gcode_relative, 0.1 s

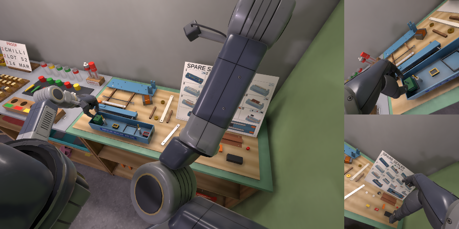R 494 15 400, 0 0 -100, 100 0 0, 96, tips 15 -12 123, 21 106 124, 4 106 125, -13 107 122, -28 104 102. L 450 563 101, 0 0 -100, -100 -6 0, 10, tips 15 -29 124, 15 -65 125, 6 -43 74, -10 -40 66, -21 -39 59. Base. Head 20 50. Camera 105 30 695, 60 22 -77, 35 -94 0

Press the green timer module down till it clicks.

T2 G91 G1 X0.0 Y0.0 Z0.0 A0.0 B0.0 C0.0 S5.6
T2 M100 (index) 0.1 -0.9 0.5
T2 M100 (little) 0.0 -0.3 1.2
